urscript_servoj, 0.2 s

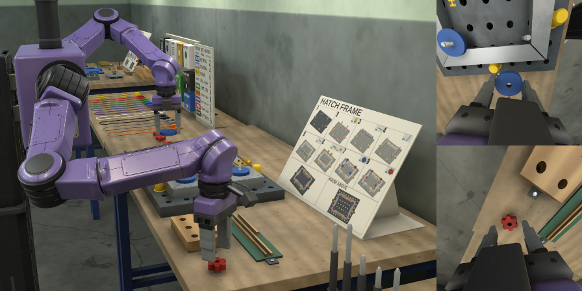R joints 150 123 40 102 -74 -124 -100, 341 -586 872, 0 -1 -100, 73 68 0, 55. L joints 129 46 45 125 82 76 122, 405 177 939, 1 0 -100, -98 22 -1, 57. Torso joints 753. Base. Camera 50 -1551 1384, 28 92 -27, 95 -30 -1
servoj([2.6116, 2.1447, 0.7012, 1.7735, -1.2879, -2.1645, -1.7438]) # right
rq_move(106) # right
servoj([2.2471, 0.8060, 0.7912, 2.1873, 1.4395, 1.3213, 2.1287]) # left
rq_move(99) # left
set_torso([0.753])
set_base([0.000, 0.000, 0.0000])

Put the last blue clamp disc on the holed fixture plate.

servoj([2.6107, 2.1459, 0.7027, 1.7745, -1.2875, -2.1649, -1.7437]) # right
servoj([2.1813, 0.6367, 0.9268, 2.2164, 1.4732, 1.2946, 2.3474]) # left
rq_move(130) # left
set_base([0.000, 0.000, 0.0001])
